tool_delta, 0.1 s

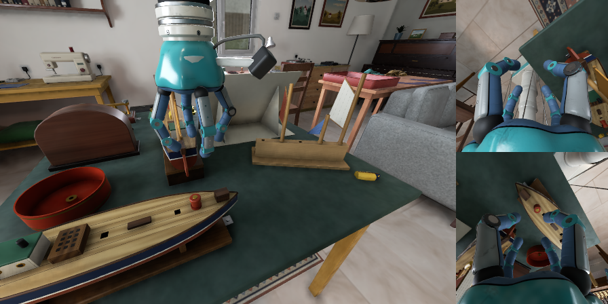R -46 121 230, -1 100 0, -90 -1 -43, 52, tips 0 -33 123, 32 0 123, 0 32 123, -33 0 123. L -406 192 -28, 0 100 0, -54 0 84, 53, tips 0 33 123, 33 0 123, 0 -34 123, -33 0 123. Base. Head -28 32. Camera 338, 0 53 85, 100 0 0

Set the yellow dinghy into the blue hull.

R503482504500500506499t500500500i499500500m500499500r501500500 L500499500500500500499i500500500m500500500r500500500 B500500500
